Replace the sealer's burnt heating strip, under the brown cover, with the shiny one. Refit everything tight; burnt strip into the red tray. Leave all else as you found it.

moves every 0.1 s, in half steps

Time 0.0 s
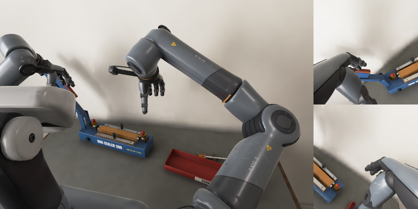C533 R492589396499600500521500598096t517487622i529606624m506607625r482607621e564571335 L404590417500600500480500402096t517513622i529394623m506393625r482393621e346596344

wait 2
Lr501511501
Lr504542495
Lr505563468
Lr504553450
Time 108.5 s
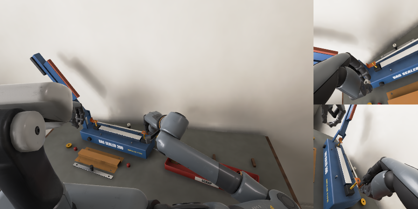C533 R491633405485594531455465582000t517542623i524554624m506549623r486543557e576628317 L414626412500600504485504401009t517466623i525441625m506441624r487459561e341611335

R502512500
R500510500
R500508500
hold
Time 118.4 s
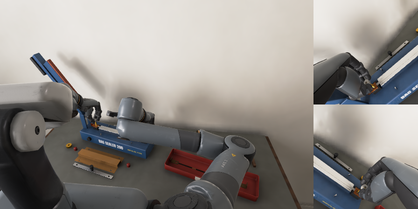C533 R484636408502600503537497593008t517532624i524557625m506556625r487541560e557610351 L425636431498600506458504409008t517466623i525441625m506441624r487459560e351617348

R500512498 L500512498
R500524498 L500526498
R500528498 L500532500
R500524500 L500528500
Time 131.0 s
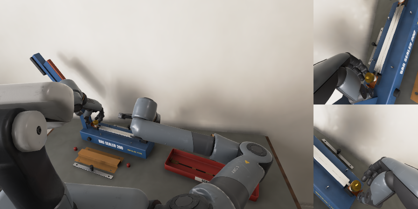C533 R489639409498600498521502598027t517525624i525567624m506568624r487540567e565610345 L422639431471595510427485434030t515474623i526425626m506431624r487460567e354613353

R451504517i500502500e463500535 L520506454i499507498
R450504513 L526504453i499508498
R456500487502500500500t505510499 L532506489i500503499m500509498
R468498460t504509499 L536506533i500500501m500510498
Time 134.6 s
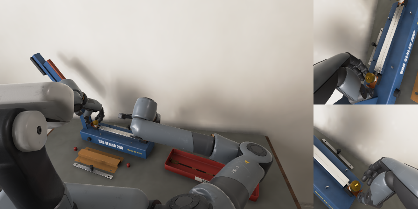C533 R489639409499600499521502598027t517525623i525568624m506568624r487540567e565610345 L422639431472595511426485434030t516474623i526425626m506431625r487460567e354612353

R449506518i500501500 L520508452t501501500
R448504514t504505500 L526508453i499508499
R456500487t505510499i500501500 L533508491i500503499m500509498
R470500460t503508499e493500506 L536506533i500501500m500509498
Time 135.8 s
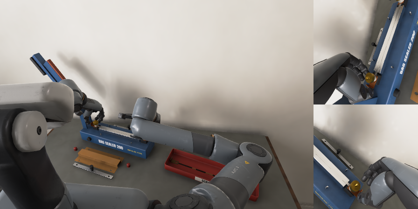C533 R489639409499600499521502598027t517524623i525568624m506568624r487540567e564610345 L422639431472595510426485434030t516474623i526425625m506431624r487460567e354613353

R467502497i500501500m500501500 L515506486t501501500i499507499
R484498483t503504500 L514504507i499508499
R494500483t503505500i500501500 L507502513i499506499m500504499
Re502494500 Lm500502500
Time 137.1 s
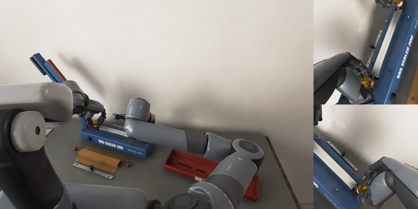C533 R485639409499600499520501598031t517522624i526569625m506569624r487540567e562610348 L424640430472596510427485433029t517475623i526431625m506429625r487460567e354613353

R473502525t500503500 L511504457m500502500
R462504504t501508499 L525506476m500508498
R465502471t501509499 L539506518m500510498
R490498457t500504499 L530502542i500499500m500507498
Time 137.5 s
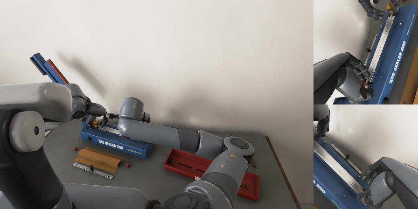C533 R478640409499600499521501598028t517525623i526569625m506569624r487540567e557611352 L429640427472596509427485433028t517475623i525432624m506431624r487460567e356615354

R530496469t500500501 L499498541m500501500
R556494477t500499500 L475496536m500499500
R564494473m500494499e556488450 L471492537m500498501
R552498492t500499500m500492499 L466494524t494496499
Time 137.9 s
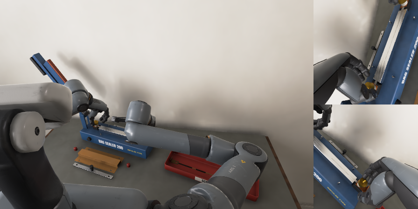C533 R487638403499600500520500598033t517525623i526579626m506571625r487540567e565610345 L426640434472595509427485433035t521483624i526431624m506432624r487460567e358614357

R527502531i499489499m500497500 L461494492t494491499
R500504545i499492499m500500499 L472498465t497492499
R467502534i500498500m500501500 L497502458t500498500
R461504509i500501500 L519506455i500504500
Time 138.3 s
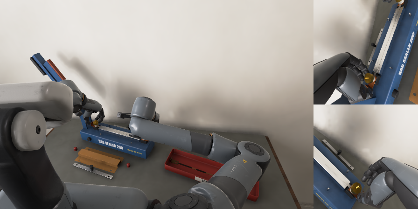C533 R488639410499600498521502598029t514522624i525567624m506568624r487540567e564610346 L423639430472596510427486433029t515474623i526425625m506431625r487460567e353613352

R475500487 L526508451t502502500i499507499e492496494
R487498480t504506499 L532508468i499506499m500506498e505502505
R493498487t504505499 L538504512i500501500m500509498e534504531
R497500497t501502500 L528502543m500506498
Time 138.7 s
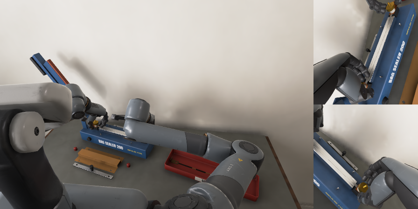C533 R484639407499600499521501598028t517525623i526569625m506569625r487540567e562611348 L429640426472596510427485433028t517476623i525432624m506431625r487460567e355614354

L498500548m500501499
R504500501t499499500 L478496538m500499500
L471494537t498499500
L465496526t494496500
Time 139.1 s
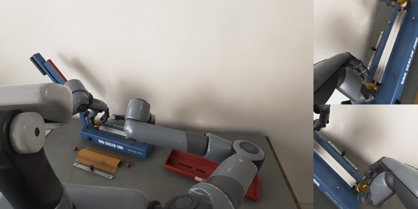C533 R485638407499600499521501598028t517525623i526569625m506569625r487540567e562611347 L427640434472596509427485433035t521483624i525431625m506432624r487460567e358613357

L458496495t494491499
R500502502 L472498465t497493499
L500498455t500498500
L524504452t501500500
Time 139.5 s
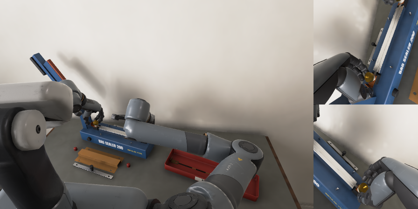C533 R484639408499600499521501598028t517524623i526569625m506569625r487540567e562611348 L422639430472596510427486433030t515474623i526424626m506431624r487460567e353612352

L528506451i499509498
L534508468t501501500i499508499
L540506512i500501500m500510498
L530502542m500505499
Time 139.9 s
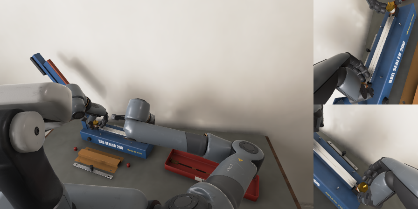C533 R484639407499600499521501598028t517524623i526569625m506569625r487540567e562611347 L429640426472596510427485433027t517475623i525433624m506431624r487460567e356614354

L498500546i500498500m500501500
L476496538m500499500
L470492538
L465494526t494496499
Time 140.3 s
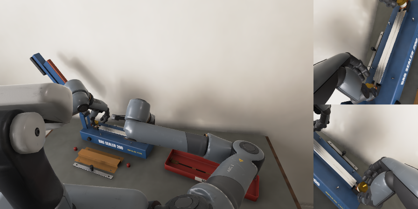C533 R484638407499600499521501598028t517524623i526569625m506569625r487540567e562611347 L427640434472596509427485433035t524482624i526431625m506431624r487460567e358613357

L454496498t493492499
L469500470t494492499
L501500457t499498500
L522502468t500501500
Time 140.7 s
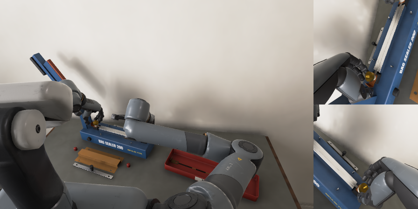C533 R484639408499600499521501598028t517524623i526569625m506569625r487540567e562611348 L422639431472596510427486433030t515474623i526423625m506431624r487460567e353613352

L521502495i499509499
L513502513t501501500i499508499
Li500503500m500502500
Li500499500
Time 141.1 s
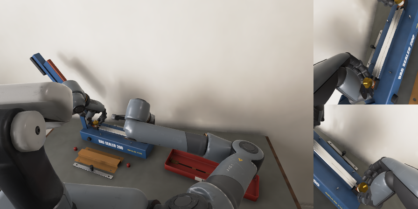C533 R484639407499600499521501598028t517524623i526569625m506569625r487540567e562611347 L425640431472596509427485433027t516475623i525433624m506431624r487460567e355613354

Li500498500
L502498500
R500502498502482502500 L502498500502488498500
R500504498504450501500 L500500500507464494500
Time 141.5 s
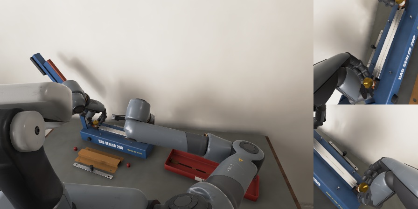C533 R484639407499600499515501599028t517524623i526569625m506569625r487540567e563611346 L425640431472596509429486431028t516475623i526431624m506431625r487460567e355613354

R503502495507426503500 L500500498512444491500
R503502495509418502500e551486443 L500500498514434489500
R502502498509436502500 L500500500514432489500
R500500500504468501500 L500502500514436489500
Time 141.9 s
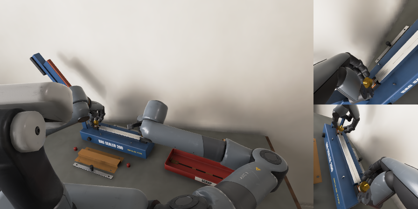C533 R484640407497600504464495593028t517524623i526569625m506569625r487540567e572609337 L425640431476597507467498406028t517475623i526431624m506431625r487460567e357617354

Rt500505500i499495500m500495500 L498502500510454492500t500495500i500505500m500505500
Rt500510500i499490500 L500500500505478495500t500490500i499510500
Ri500495500m500495500 Lt500496500i499507500m500505500
Rt500503501i500499500m500500499 Lt500501500i500501500m500505500
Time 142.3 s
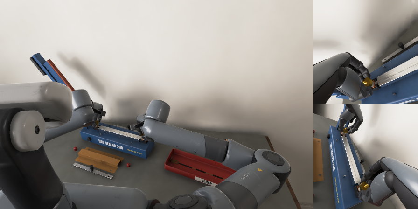C533 R484640407497600504460495592019t517530624i525564625m506566625r487540567e573609336 L425640431479598507488504401020t516471624i525435625m506436625r487460567e359619355

Rt501506498i500494498m500495498r500500499 Lt501492498i500506499m500504499r500500499
Rt503523491i499485495m500487494r500500497 Lt503474491i499514495m500510495r500500497
Rt505537482i498478492m500480491 Lt505461482i498521492m500516491
Rt506540479i498477491m500479490r500500497 L500500498t505468487i499517494m500513494r500500497
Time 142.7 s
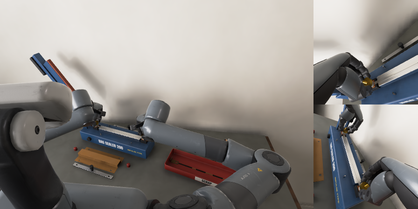C533 R484640407497600504461495592015t517532623i525563625m506564624r487540564e573609336 L425640431479598506487504401016t515469623i525436625m506438624r487460564e359619355

R500500498500520500500t505537481m500480491r500500497 L500500498500520500500r500500497
R498500498498554500500t504531486i498481493m500484493r500500497 L499500496500554500500i499518494r500500497
R498500500498582500500t504528488i499482494m500485494r500500497 L497500495498584500500r500500497e447476457
R498500500498600498500t505531486i498481493m500483493r500500497 L497500495498602498500t503471488r500500497
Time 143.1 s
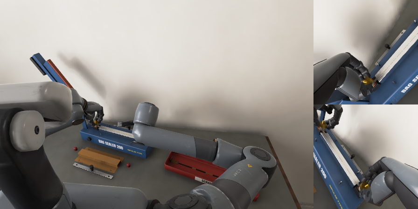C533 R484640407498600504504496600015t516532623i525563625m506564624r487540561e568611341 L424640431483598514446503416015t519468623i525435626m506438624r487460561e352617350

R498500500498606498500t506534484i498480492m500481492e421504575 L497500497500606498500t502469486i498522491m500514493
R498500500498600498500t507536482i498478491m500480491r500501497e426472570 L497500497500600498500t501467485i498523491m500516492r500499497
R500500500500574498500t507535483i498479492e444458552 L499498496500574498500t501464482i498525489m500517491
R502500498500536498500t508534484i498480492m500481491 L502498498500538498500i498525490
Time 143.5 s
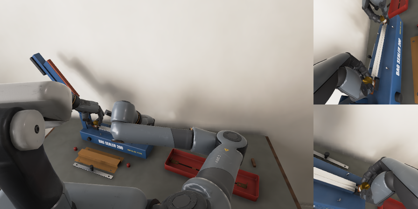C533 R484640407501600504561496579015t514532623i525562625m506564625r487541558e553608355 L424640431496598520407504463014t520467623i525435625m506439624r487459558e348612347

R503498497500510498500t504518494i499490497m500490496 Lt499481493i499513496m500508496
Rt501500500i500501500m500499500r500499501 Lt499500500i500500501m500499500r500501501
Rt500499500i500501500m500501500 Lt499501500i500499500
Rt500499500i500502500m500502500 Lt499502500i500499500m500498500
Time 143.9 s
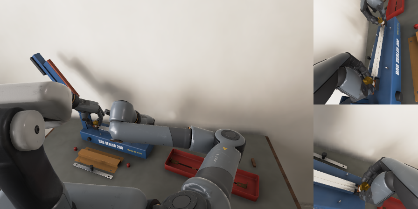C533 R484640407502600503563496578019t514530623i525564625m506566625r487540558e552607356 L424640431496598520407504465018t521469623i525433626m506437625r487460558e349612347

Rt500499500i500502500m500502500 Lt499501500i500499499m500498500
R502500498t500498500i500502500m500502500 Lt499502500i500498500m500497500
Rt501495500i500504500m500504500r500500503 Lt498504500i500497499m500496499r500500503
Rt502496500i500503499r500500505 Lt497505500i500498499m500496499r500500505
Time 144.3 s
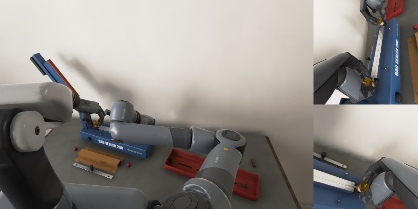C533 R484640407502600503563496578026t515526623i525568625m506569625r487540560e552607355 L425640431496598520406504465025t519473623i526431625m506433624r487460560e349612347

Rr500499506 Lt497503500i500500499r500500506
Ri500500499m500500499r500500505 Lm500499500r500500505
R500500500500476500500t501500500i500499500m500499499e526472488 L500500500500476500500e499510494
R502500500500436502500m500499500r500501502e563456461 L502500500500434502500r500500502e502528491
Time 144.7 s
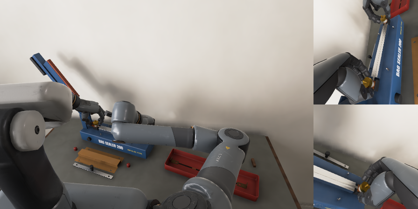C533 R484640407502600503552496586028t516525623i526569624m506569624r487540566e554605355 L424640431493598519412503453028t517475623i526431625m506431624r487460566e349613347

R503498495500406502500 L506500499500404502500
R505498495500392502500r500500501 L508498500502394502500
R506500499502396502500 L507498503502398502500
R504500501502412502500 L503500505502412502500
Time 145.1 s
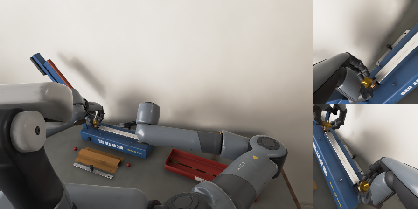C533 R485640407498600504481496598028t517525623i525569624m506569625r487540567e571600341 L425640431481598510467503406028t517475623i526431625m506431624r487460566e354619350

R500500500502438502500 L501500504502436502500
R500498500502470502500 L500500502500468502500
R500498500500490502500t500504500i500496500m500495500 Lt500496500i500504500m500504500
Rt500510500i499491500 Lt500490500i499510500m500510500
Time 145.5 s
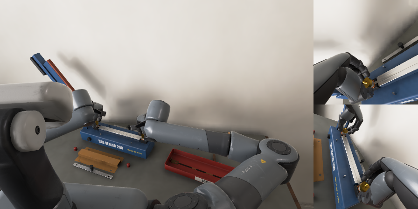C533 R484640407496600504460495592024t517527623i525567625m506567625r487540567e574598336 L425640431479598506487504401024t517474623i525433625m506433624r487460566e359620355

Rt500504500i500496500m500495500 Lt501492498i500504499m500503499
Rt500504500i500501500m500500499 Lt502479493i499510496m500508496r500499498
Rt502512496i499493498m500493497r500500499 L500500498t504465484i499517493m500513493r500500497
Rt503528489i499484495m500485494r500500497 Lt505462481i498520492m500517492
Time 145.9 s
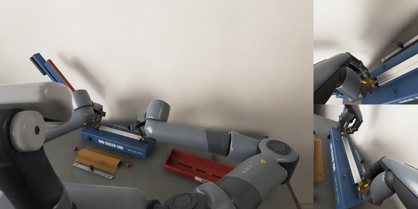C533 R484640407496600504460495592017t517531623i525564625m506566624r487540566e574599336 L425640431479598506487504401016t516468622i525435624m506437623r487460564e359620355

Rt506540479i498476491m500478490 Lt506462481i498521492m500517492r500500497
Rr500500497 Li498522492m500518492r500500497
R500500500500518500500t505539480m500478490r500500497 L500498500500516500500
R500500500500550498500i498478491r500500497 L498498498500550500500r500500497
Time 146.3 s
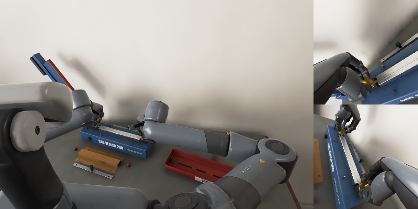C533 R484640407497600504470495595015t516533623i525563624m506565625r487540562e574599336 L425640431479598508478503403015t517468622i525436624m506437623r487460561e358620354

R498500500498580498500r500500497 L498498498500582498500t506464482i498520492m500516492
R498500502498600498500t507534484i498481493m500480491r500500497 L497500497500600498500m500516492r500499497
R500500502498606500500t509527489i499486495m500483493e425516574 L499500496500606498500t501464481i498523491m500516492
R504500501500602498500t511529488i499486495m500482492r500501497e425486568 L502500498500602498500t498465482r500499498
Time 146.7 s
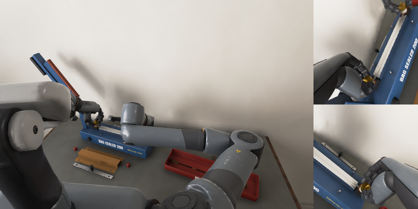C533 R483640407500600504540497592014t511532622i525561624m506565625r487540559e562603349 L423640431490598518419503441013t525465622i525433625m506439623r487459558e349616346

R504500499500578498500t512531486i499485494e440470551 L503498497500580498500i498526490r500499499
R505500497500540498500t513533485i499484494m500480491 L507498494500542500500t494466483r500499499
Rt507519494i499491497m500488496 L508500492t496480492i499515495m500507496
Rt501502500i500499500m500499500r500499501 Lt497498500i500501500m500498502r500501500
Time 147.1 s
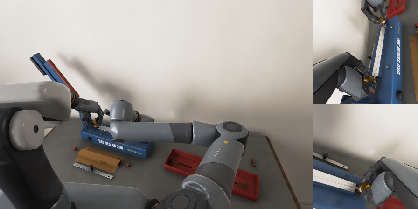C533 R483640408502600504562496578015t511532623i525561624m506566625r487541557e553600356 L423640432496598521407504463011t528465622i525433625m506443621r487458557e349614347

Rt500499500i500501500m500501500 L506502492498504500500t498501500i500499500m500496502r500501501
Rt500499500i500502500m500501500 Lt497501500i500498500m500495502
Rt500499500i500502500m500502500 Lt497501500i500498500m500493502
R505500497t500498500i500502500 L506504490t498502500i500498500m500493502
